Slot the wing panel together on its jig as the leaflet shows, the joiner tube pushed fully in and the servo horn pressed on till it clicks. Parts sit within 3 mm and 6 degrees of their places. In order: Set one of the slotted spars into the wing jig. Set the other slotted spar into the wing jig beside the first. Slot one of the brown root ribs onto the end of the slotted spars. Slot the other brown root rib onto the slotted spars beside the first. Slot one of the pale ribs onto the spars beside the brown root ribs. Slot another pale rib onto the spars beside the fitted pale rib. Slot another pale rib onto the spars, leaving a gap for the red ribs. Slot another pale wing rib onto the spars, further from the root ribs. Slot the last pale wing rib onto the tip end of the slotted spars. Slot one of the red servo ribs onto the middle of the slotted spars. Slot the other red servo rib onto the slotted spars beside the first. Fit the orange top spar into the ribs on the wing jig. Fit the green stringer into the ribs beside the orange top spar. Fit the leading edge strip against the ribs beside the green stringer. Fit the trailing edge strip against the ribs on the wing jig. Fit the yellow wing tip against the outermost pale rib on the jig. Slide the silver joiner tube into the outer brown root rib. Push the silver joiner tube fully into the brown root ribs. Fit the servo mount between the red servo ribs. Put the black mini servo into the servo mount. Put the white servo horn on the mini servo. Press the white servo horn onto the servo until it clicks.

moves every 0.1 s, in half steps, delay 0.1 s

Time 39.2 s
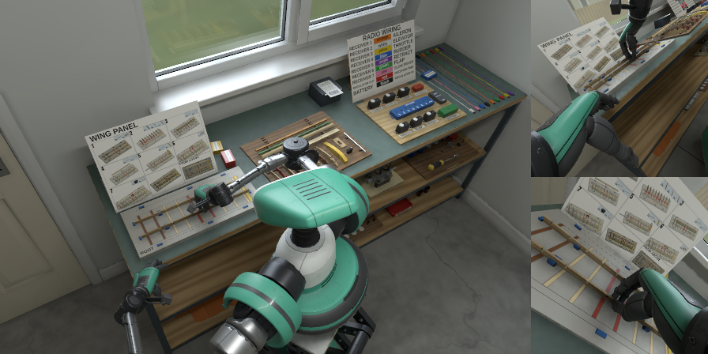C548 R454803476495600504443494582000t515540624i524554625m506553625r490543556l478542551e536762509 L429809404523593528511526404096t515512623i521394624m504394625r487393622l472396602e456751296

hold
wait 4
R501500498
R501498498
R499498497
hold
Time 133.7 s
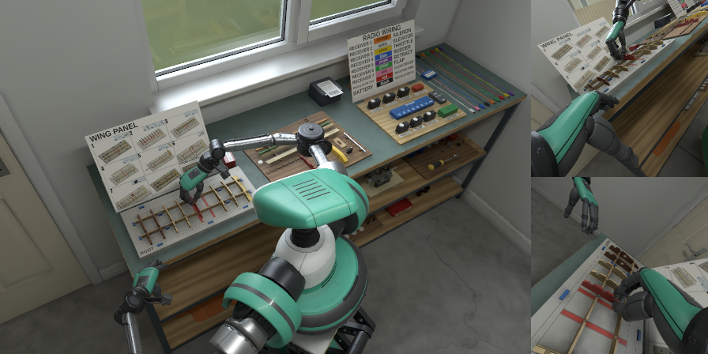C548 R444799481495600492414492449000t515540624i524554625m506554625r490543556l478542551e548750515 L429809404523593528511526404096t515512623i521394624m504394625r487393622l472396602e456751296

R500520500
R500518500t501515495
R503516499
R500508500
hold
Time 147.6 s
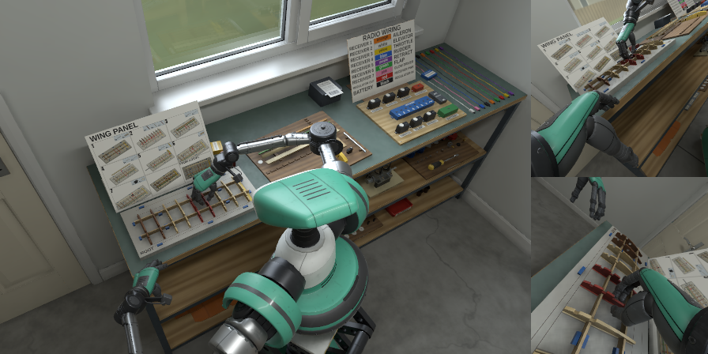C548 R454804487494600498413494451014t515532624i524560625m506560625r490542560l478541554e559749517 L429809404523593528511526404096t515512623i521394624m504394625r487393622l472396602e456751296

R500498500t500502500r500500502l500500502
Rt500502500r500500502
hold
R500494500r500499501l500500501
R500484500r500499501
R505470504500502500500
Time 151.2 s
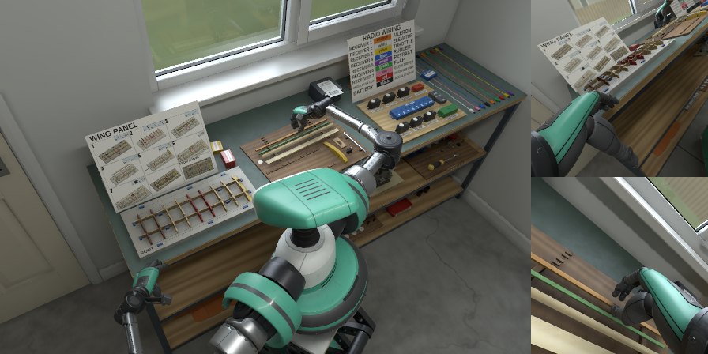C548 R544800588495600503444495583014t515532624i524561626m506561625r490540566l479539560e612743500 L429809404523593528511526404096t515512623i521394624m504394625r487393622l472396602e456751296

R500500500
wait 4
R498512499
R497524501
R497524501
R500516500t500503500i500496500m500498500
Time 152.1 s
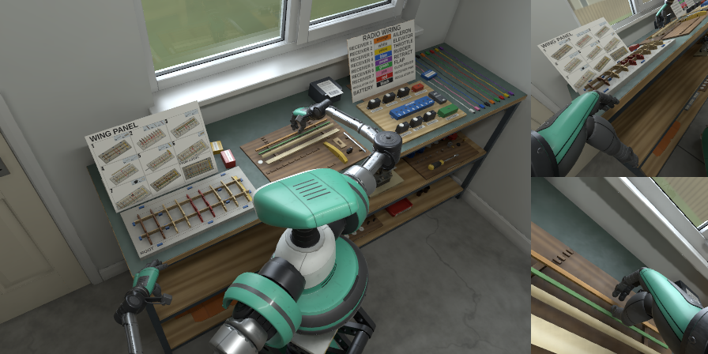C548 R544803588495600503444495583014t515532624i524561626m506561625r490540566l479539560e611743500 L429809404523593528511526404096t515512623i521394624m504394625r487393622l472396602e456751296

R501508498t500505500i500494500m500495500
R503502497i500494500
Rt500504500i500494500m500495500
R501500498t500499500i500498499m500495500
Rm500497500
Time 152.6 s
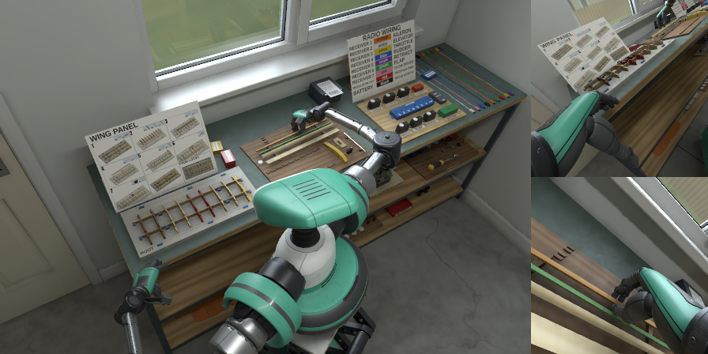C548 R544805587495600503444494583006t515535625i524555627m506556625r490540566l479539560e611743500 L429809404523593528511526404096t515512623i521394624m504394625r487393622l472396602e456751296

Rt501510497i498494498m500498498r500500499l500500499
Rt502519494i498491498m499495497r500500497l500500497
R500496500t503525491i497489496m499492495l501500497
R500480500t503522491i497488495r500500497
R500464500t503522491i497487495m500490495r500500497l501501497
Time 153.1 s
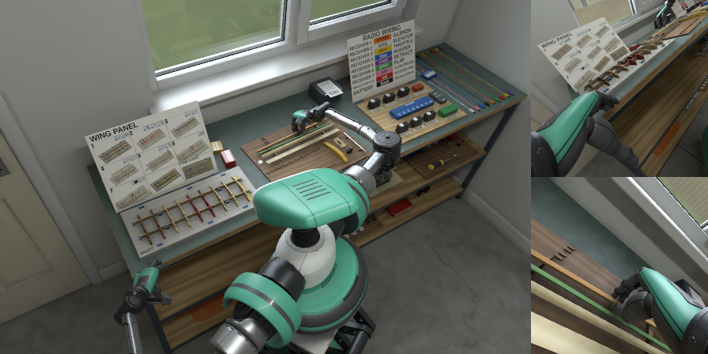C548 R544805587495600503444495583003t514537624i524554626m506556625r490540564l479539557e611743500 L429809404523593528511526404096t515512623i521394624m504394625r487393622l472396602e456751296

R500464500
R500472500r500500497
R500486500i497488495r500500497l500500498
R500494500
Rm498490495r500501497l500500498
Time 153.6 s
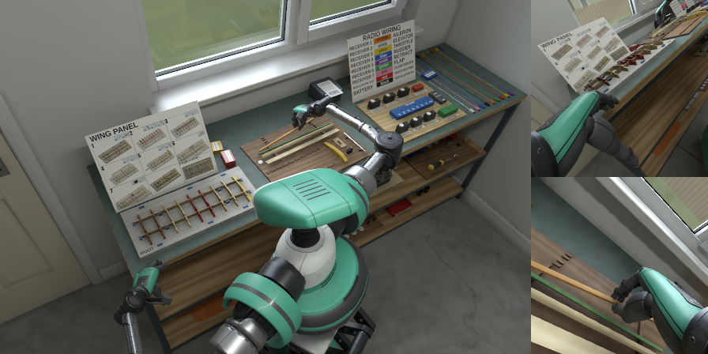C548 R544798587495600503444495583003t514537624i524553626m507555625r491540560l479540554e612743499 L429809404523593528511526404096t515512623i521394624m504394625r487393622l472396602e456751296

hold
R501498496
R499490478500502500500r499501499l500501499
R497484456
R495484437499502502500
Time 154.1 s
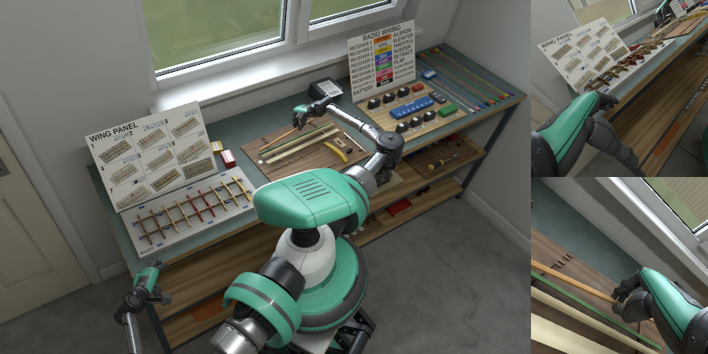C548 R544797586495600503444495583003t514537624i524553626m506555625r491541557l479540552e613742498 L429809404523593528511526404096t515512623i521394624m504394625r487393622l472396602e456751296

R491490429499502502500t504522491r500501499l500501499
R479498422
R463500419500502500500e520500475
R446500419497504501500
R433500421497504501500
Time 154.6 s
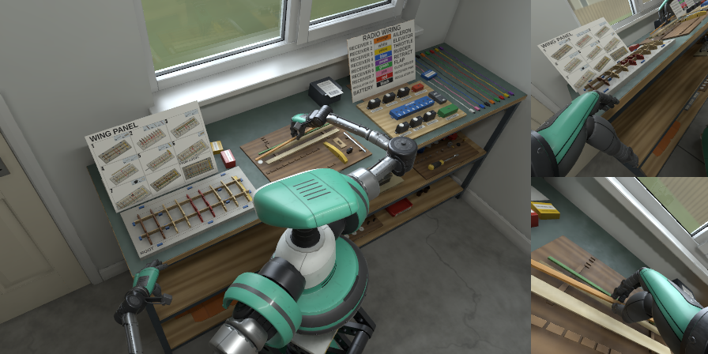C548 R541796567495600504446494584003t514537624i524553626m506555625r490542556l478542551e621741490 L429809404523593528511526404096t515512623i521394624m504394625r487393622l472396602e456751296

R424500422
R420500427499502502500
R427500438
R434500447497502501500
R434500447
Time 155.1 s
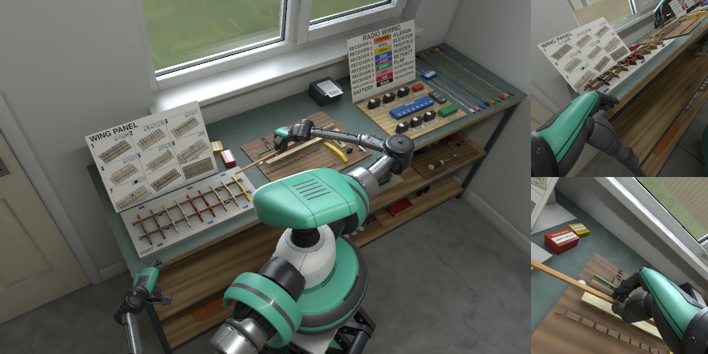C548 R522795547494600504448494585003t514537624i524553626m506555625r490542556l478542551e618740494 L429809404523593528511526404096t515512623i521394624m504394625r487393622l472396602e456751296

R429500443497502501500
R423500436499504502500
R420500433500504500500
R419500429
R418500426498502499500
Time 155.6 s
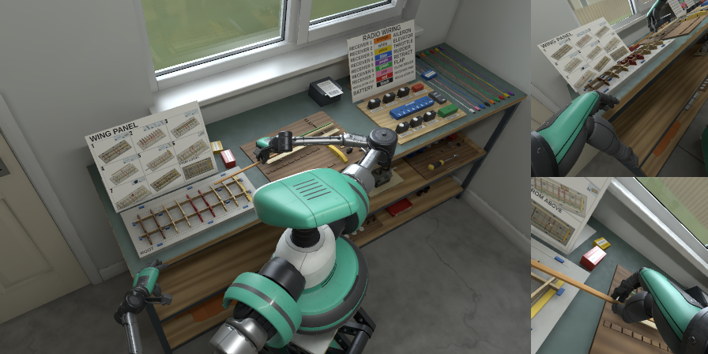C548 R504796531493600503451494587003t514537624i524553626m506555625r490542556l478542551e606742504 L429809404523593528511526404096t515512623i521394624m504394625r487393622l472396602e456751296

R420500427499504502500
R421500425499504502500e398512542
R423498424
R423498424500502500500
R426500421497504501500t505522492r500501500
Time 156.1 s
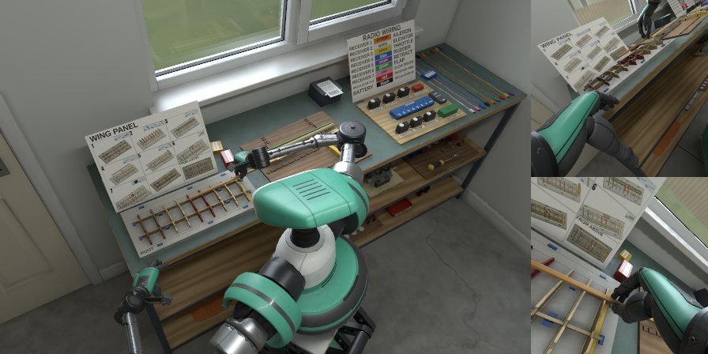C548 R484795511493600503453494588003t514537624i524553626m506555625r490542556l478542551e581746515 L429809404523593528511526404096t515512623i521394624m504394625r487393622l472396602e456751296

R426500421
R427500419499502502500e382506498
R427500419500504500500
R431500425500504500500
R438502431
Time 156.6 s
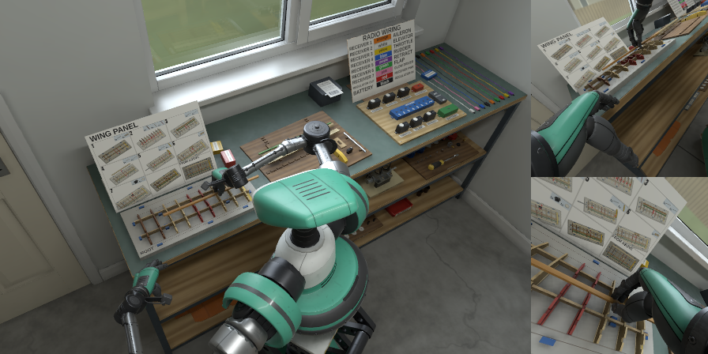C548 R465796489493600503456494590003t515537625i524553626m506555625r490543556l478542551e550749516 L429809404523593528511526404096t515512623i521394624m504394625r487393622l472396602e456751296

R455502448499502502500
R472504466
R485504482
R493504491e489496496
hold
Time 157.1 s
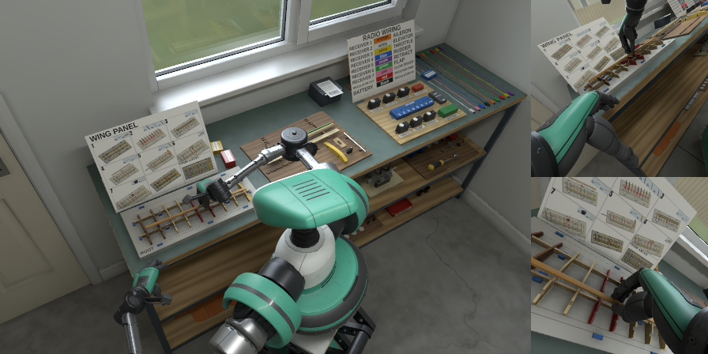C548 R455796477492600503458494591003t515537625i524553626m506555625r490543556l478542551e533751510 L429809404523593528511526404096t515512623i521394624m504394625r487393622l472396602e456751296

hold
hold
hold
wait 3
R498506499501498498500
R498514499503496497500
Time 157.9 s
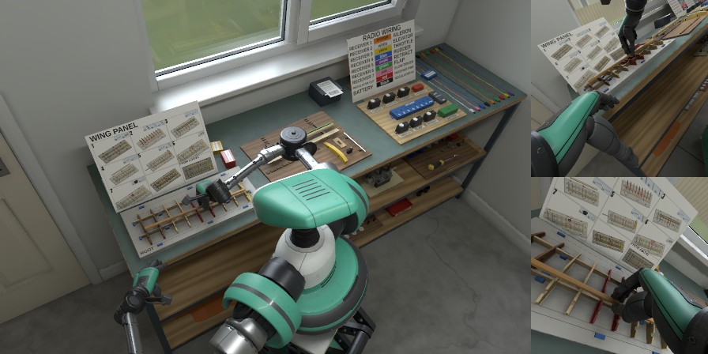C548 R455797476492600502458495590003t515537625i524553626m506555625r490543556l478542551e533750510 L429809404523593528511526404096t515512623i521394624m504394625r487393622l472396602e456751296

R498518499
R500516500
hold
R502502501
hold
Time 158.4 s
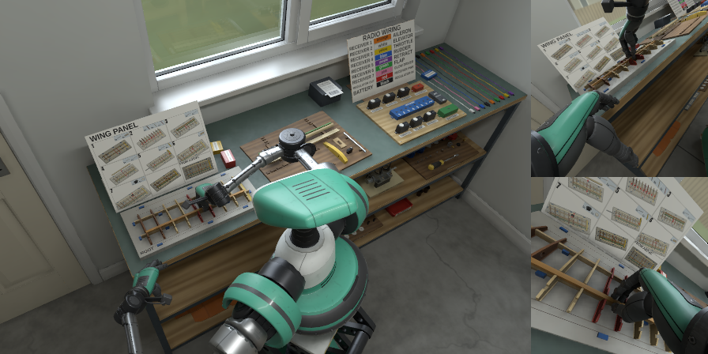C548 R454800476493600504456494590003t515537625i524554626m506555625r490543556l478542551e532752510 L429809404523593528511526404096t515512623i521394624m504394625r487393622l472396602e456751296

R500500500
hold
hold
hold
Rt502512497i498494498m500495498
Rt500499500i500499500m500499500
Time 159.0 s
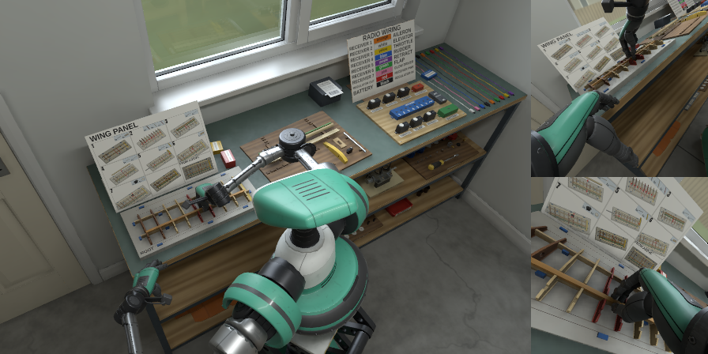C548 R454800476493600504456494590003t515537625i524554626m506555625r490543556l478542551e532752510 L429809404523593528511526404096t515512623i521394624m504394625r487393622l472396602e456751296

Ri500501500m500501500
Rt500499500i500502500m500502500
Rt500499499i500502499m500502499
Rt500498500i500503500m500503500
Rt501494499i500508499m500506500r500498503l500499503
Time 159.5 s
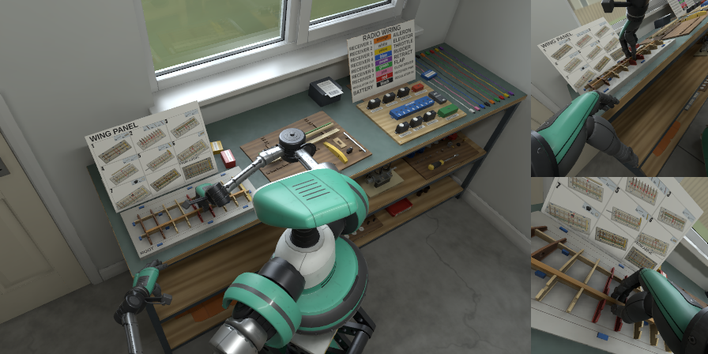C548 R454800476493600504456494590008t514534625i524556626m506558625r490543556l478542551e532752510 L429809404523593528511526404096t515512623i521394624m504394625r487393622l472396602e456751296

Rt501496500i499507500m500504500r500497504
Rt501498500i499504500r500499505l501498506
Rr500499503l500499503
Rt500501500
Rr500500502l500500502
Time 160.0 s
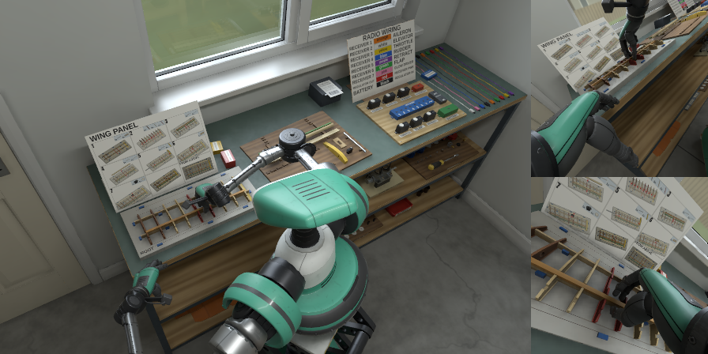C548 R454800476493600504456494590017t515530625i524563626m506562625r490541561l478540556e532752510 L429809404523593528511526404096t515512623i521394624m504394625r487393622l472396602e456751296

Rr500500502
hold
R500494500r500500502l500500502
R500486500r500500502
R508474507
R522462523r500500502l501500501
R541464545499498497500
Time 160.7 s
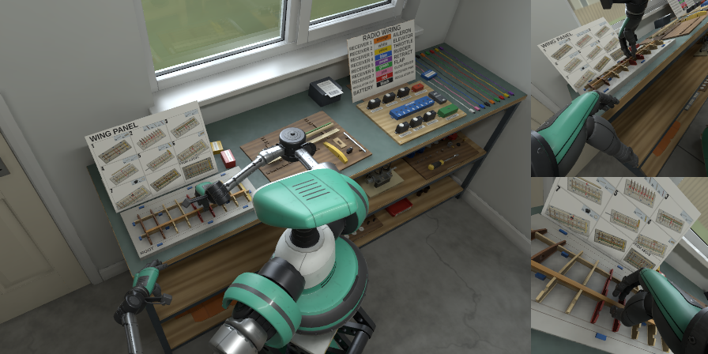C548 R455798477493600504456494590017t515531624i524562626m506562625r490540565l478540559e533751510 L429809404523593528511526404096t515512623i521394624m504394625r487393622l472396602e456751296

R561476566497496497500e594480529
R575490580494496498500e618484527
R580494584496498499500e624488517
R580500584497498497500
R578498585497496497500
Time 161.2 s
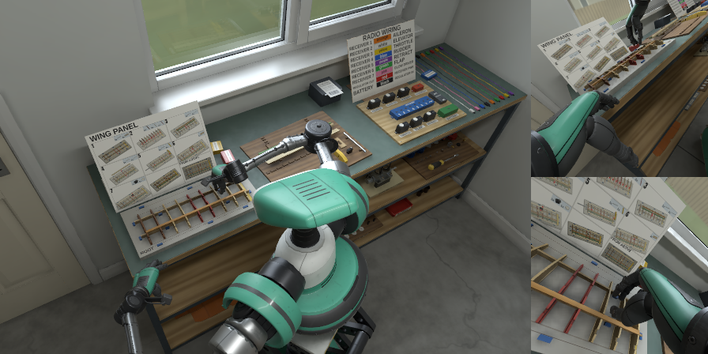C548 R470792494495600501454497589017t515531624i524562626m506562625r490540566l479539560e557747517 L429809404523593528511526404096t515512623i521394624m504394625r487393622l472396602e456751296

R578500585495496496500
R580498586497496497500
R580500586497498497500
R580500586497498497500
R578498585496496499500t500501500
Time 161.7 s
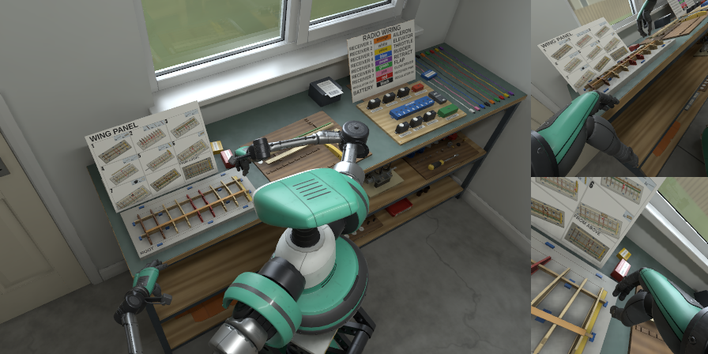C548 R490792517498600497451501587017t515531624i524562626m506562625r490540566l479539560e588745513 L429809404523593528511526404096t515512623i521394624m504394625r487393622l472396602e456750296

R579498583496496499500
R580500584497498497500e562494463
R580500586497498497500e553500466
R578500585497496497500i500499499m500499500
R578498585497496497500
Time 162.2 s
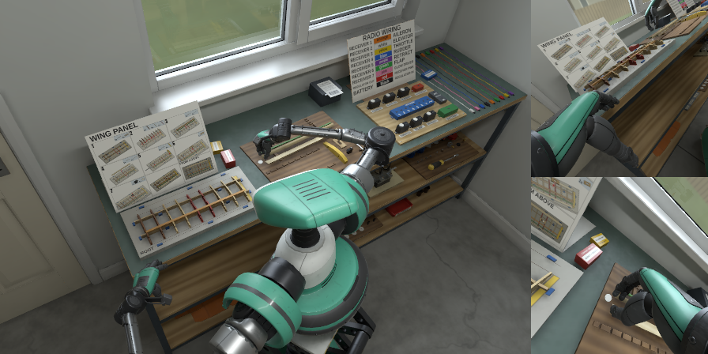C548 R512792542500600493448506585016t515532624i524562626m506562625r490540566l479539560e609743502 L429809404523593528511526404096t515512623i521394624m504394625r487393622l472396602e456751296

R580500584497496497500t500501500i500499500
R580498584497498497500
R578498585497498497500t500503499
R578500585497496497500t500501500
R579504583499496497500i500499500m500499500
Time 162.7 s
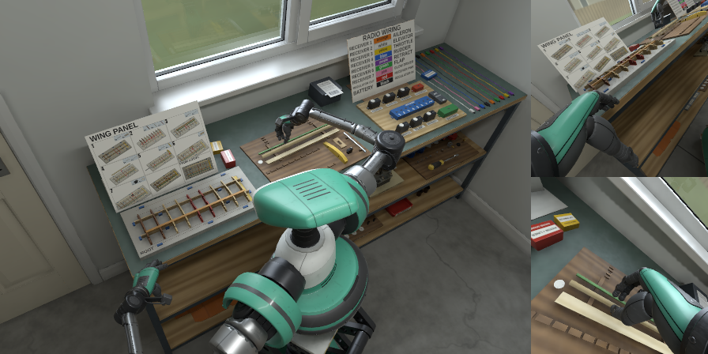C548 R530792563503599490446510584014t515533624i524561626m506561625r490540566l479539560e612742499 L429809404523593528511526404096t515512623i521394624m504394625r487393622l472396602e456751296

R577512581499496496500
R563520567
R541528545499498497500
R522528523
R509520510
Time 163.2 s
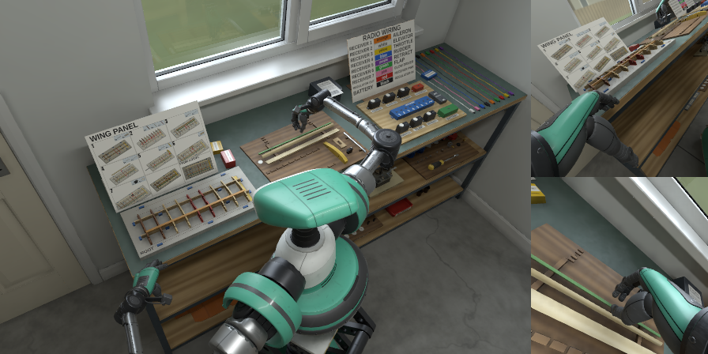C548 R546796582505599488444513582012t515533624i524560626m506560625r490540566l479539560e610742501 L429809404523593528511526404096t515512623i521394624m504394625r487393622l472396602e456751296

R503512503
hold
hold
hold
hold
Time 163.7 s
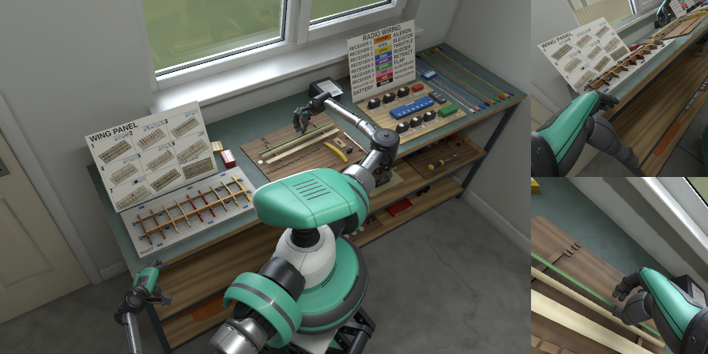C548 R547799583506599488444513582012t515533624i524560626m506560625r490540566l479539560e609742502 L429809404523593528511526404096t515512623i521394624m504394625r487393622l472396602e456751296

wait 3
R499512502500502500500
R497524503500504500500
R497524503
R499516504500502500500
R498506506
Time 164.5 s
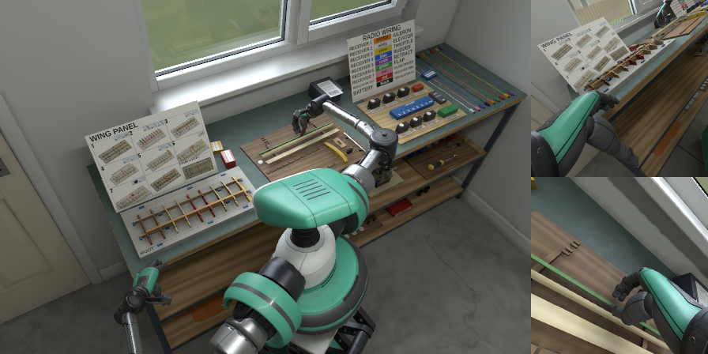C548 R547804584506599488446513583012t515533624i524560626m506560625r490540566l479539560e608742503 L429809404523593528511526404096t515512623i521394624m504394625r487393622l472396602e456751296

R495500509
R495488509
R495478509
R496478505
R497484503
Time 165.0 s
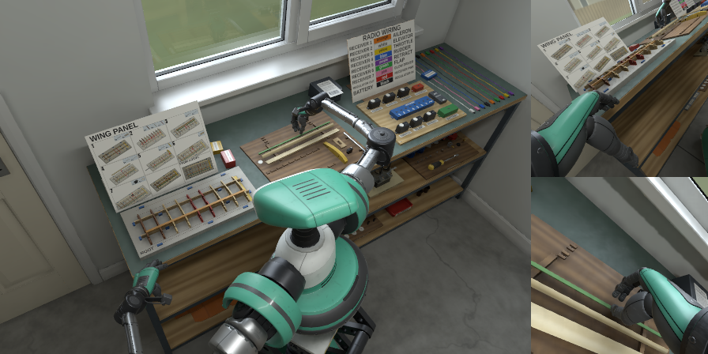C548 R545801586505599488446513583012t515533624i524560626m506560625r490540566l479539560e606742504 L429809404523593528511526404096t515512623i521394624m504394625r487393622l472396602e456751296

hold
hold
hold
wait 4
R508510490500498500500
R512522483498496499500e517506489
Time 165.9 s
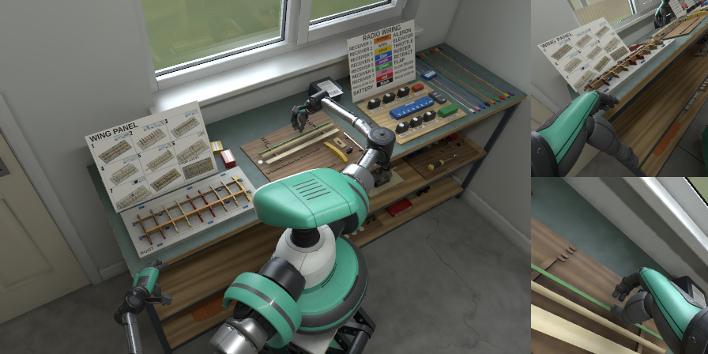C548 R545800586505599488446513583012t515533624i524560626m506560625r490540566l479539560e606742504 L429809404523593528511526404096t515512623i521394624m504394625r487393622l472396602e456751296

R511528487
R504522495t500503500i500496500m500498500
R503514497t500505500i500494500m500496500
R501504496i500494500m500496500
Rt500505500i500493499m500496500
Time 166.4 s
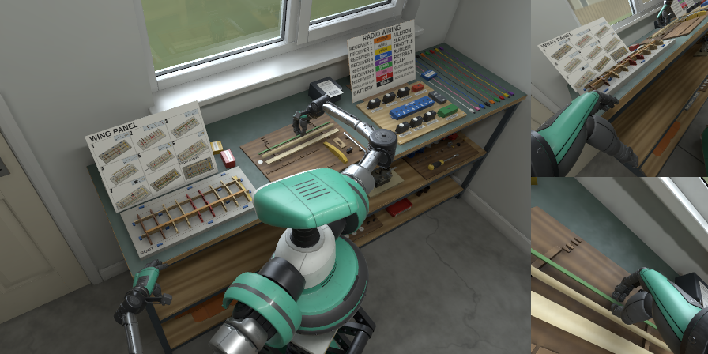C548 R547805583506599487444514582008t515536624i524557626m506559625r490540566l479539560e608743503 L429809404523593528511526404096t515512623i521394624m504394625r487393622l472396602e456751296

Rt499500500i500498499m500495500
Rm500495500
Rt500506498i499497499m500499499
Rt502516495i498493498m499497497r500500498l500500498
R501496498t503523491i498489496m499494495r500500497
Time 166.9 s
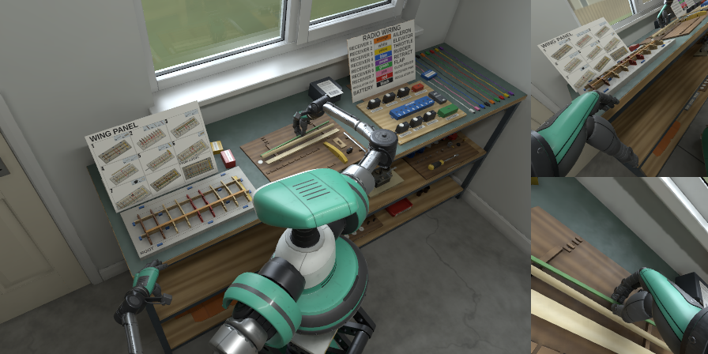C548 R547805583506599487444514582003t515536625i524554625m507555625r490540566l479539560e608743503 L429809404523593528511526404096t515512623i521394624m504394625r487393622l472396602e456751296

R501480498t503523491i497488495m499491495l500500497
R500464500r500500497
R500464500r500500497l501500498
R500472500l501501498
R500486500i498487495r500500497l501501498
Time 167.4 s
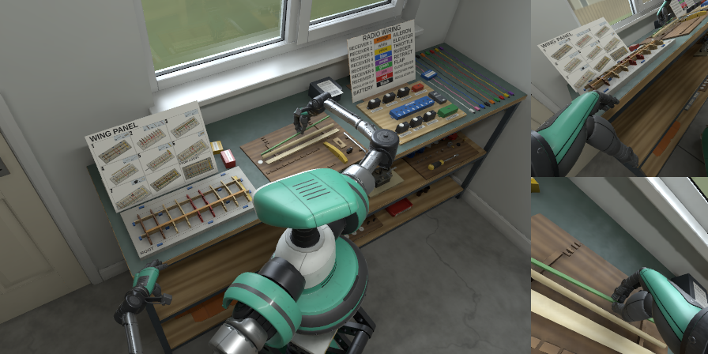C548 R547800583506599487444514582001t515539624i523554626m506555625r491540562l479540556e609743502 L429809404523593528511526404096t515512623i521394624m504394625r487393622l472396602e456751296

hold
Rr499500497l500500498
hold
R499498496r500501497l500500498
R495490477502500501500
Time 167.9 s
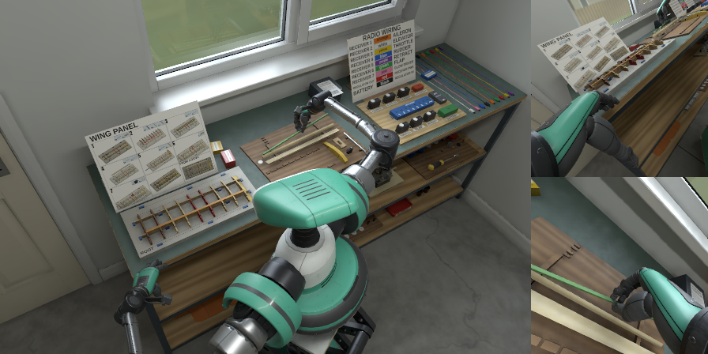C548 R547798583506599487444514582000t515538624i525552626m506555625r490540558l479540553e609743502 L429809404523593528511526404096t515512623i521394624m504394625r487393622l472396602e456751296

R489482454503500503500l500501498
R484486439503502503500
R477492432503502503500r499501499
R460498428503502503500
R441500422502502505500e514502484
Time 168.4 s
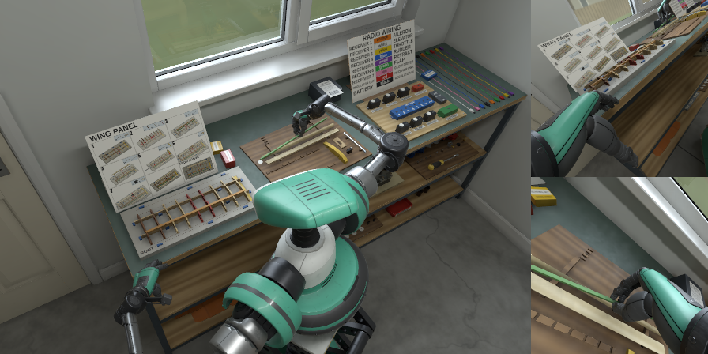C548 R544795571504599490445511583000t515538624i525552626m506555625r490541556l478541551e616741496 L429809404523593528511526404096t515512623i521394624m504394625r487393622l472396602e456751296

R426500421504502506500e507502492
R419500422504502506500e499502502
R417500424504502506500e489502513
R414500425504502506500t504522491i495487494r500501500
R414500427504502506500
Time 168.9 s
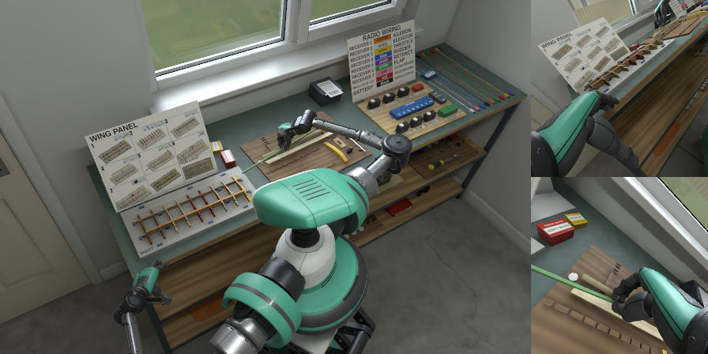C548 R527795551499600494446505584000t515538624i525552626m506555625r490542556l478541551e617742495 L429809404523593528511526404096t515512623i521394624m504394625r487393622l472396602e456751296

R413500429504502506500
R413500429505504504500
R413500429505504504500
R414500427504502506500
R417500424504502506500
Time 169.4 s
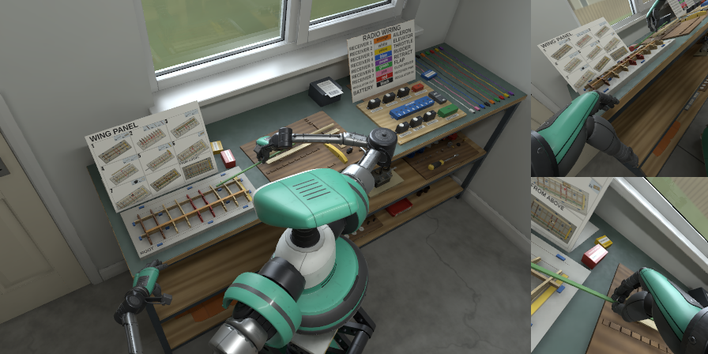C548 R504795531495600499449498586001t515538624i523553626m506555625r490543556l478541551e605743504 L429809404523593528511526404096t515512623i521394624m504394625r487393622l472396602e456751296

R420500420504502506500
R420498420505502504500
R423500417505502504500e395512537
R426500416505502504500
R429500413504502506500
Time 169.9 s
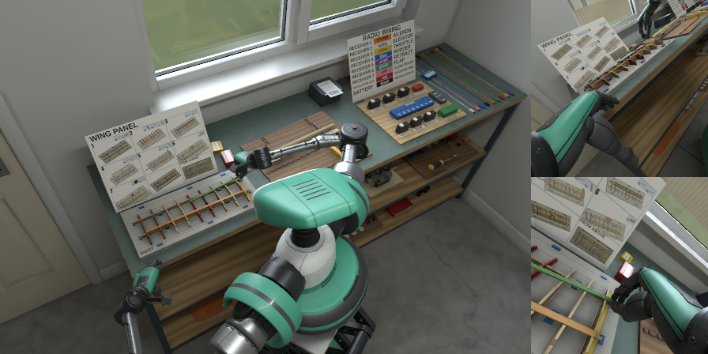C548 R484796510491599504451492587001t515538624i523553626m506555625r490543556l478541551e582747515 L429809404523593528511526404096t515512623i521394624m504394625r487393622l472396602e456751296

R433500408504504506500
R436500407507504505500e374512502
R438500406507502505500e372510488
R442500407505502504500e378512478
R448502413503502503500e390514469
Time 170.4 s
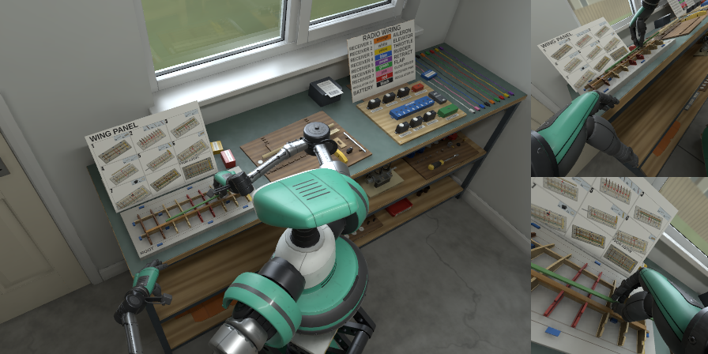C548 R467796486486599510454485587001t515538624i523553626m506555625r490543556l478541551e550750516 L429809404523593528511526404096t515512623i521394624m504394625r487393622l472396602e456751296

R462506435503502503500
R476508460
R488508479t505521492
R495504490
R497502497
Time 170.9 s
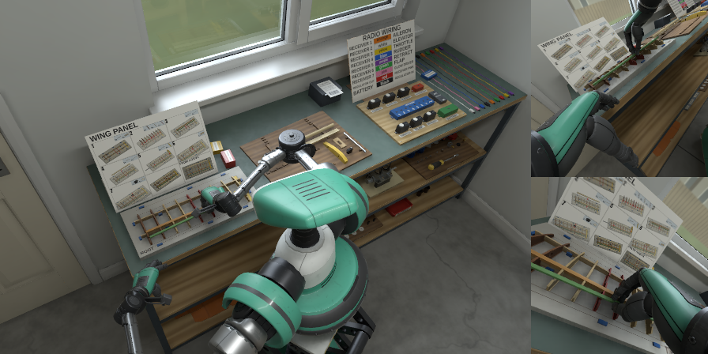C548 R458797471484598512455482588001t515538624i523553626m506555625r490543556l478541551e531753509 L429809404523593528511526404096t515512623i521394624m504394625r487393622l472396602e456751296

hold
R500500500i497486494m500492497
hold
hold
hold
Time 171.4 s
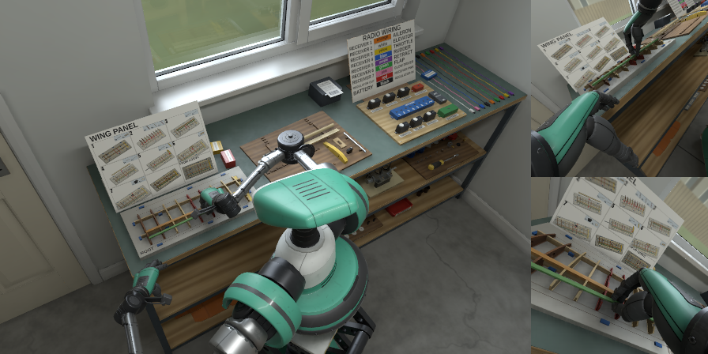C548 R458797471484598512455482588001t515538625i524552626m507555625r490543556l478541551e531753509 L429809404523593528511526404096t515512623i521394624m504394625r487393622l472396602e456751296

hold
R500508500502504501500
R500514500503506503500
R500518500
R499514502
R502512501
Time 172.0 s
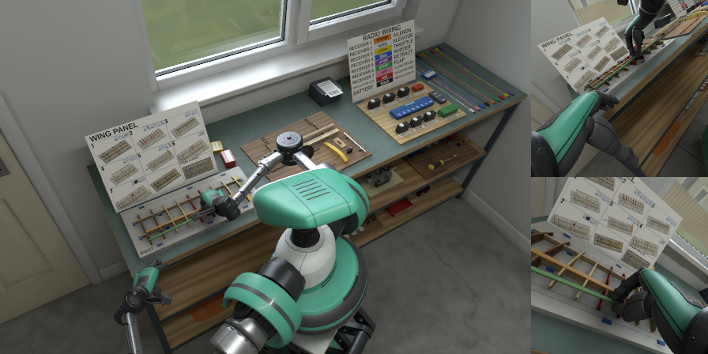C548 R458799471483598514458480588001t515538625i524552625m507555625r490543556l478541551e531755508 L429809404523593528511526404096t515512623i521394624m504394625r487393622l472396602e456751296

hold
hold
hold
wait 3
R501500503
R501490503
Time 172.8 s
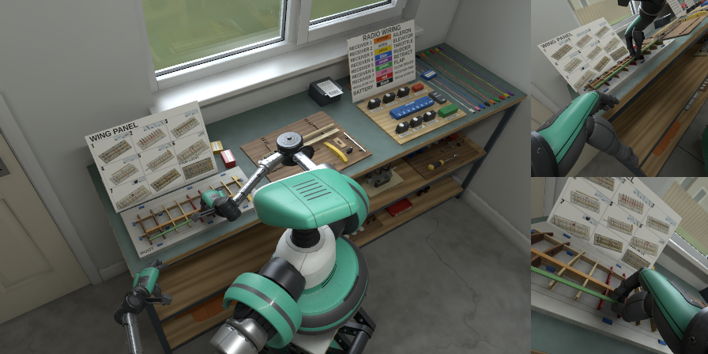C548 R458800471482597514458480588001t515538625i524552625m507555625r490543556l478541551e531755508 L429809404523593528511526404096t515512623i521394624m504394625r487393622l472396602e456751296

R499488502
R500486500
hold
hold
hold
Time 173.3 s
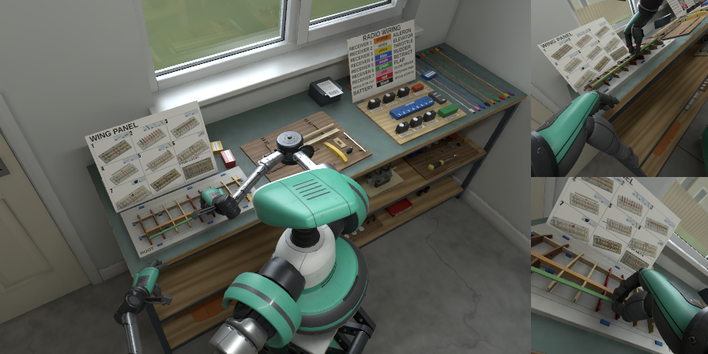C548 R458797471483598514458480589001t515538625i524552625m507555625r490543556l478541551e531754508 L429809404523593528511526404096t515512623i521394624m504394625r487393622l472396602e456751296

hold
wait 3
R500506500498506499500
R498514499498510499500e487502493
R498518499t506522491m499491495
R500516500500502500500
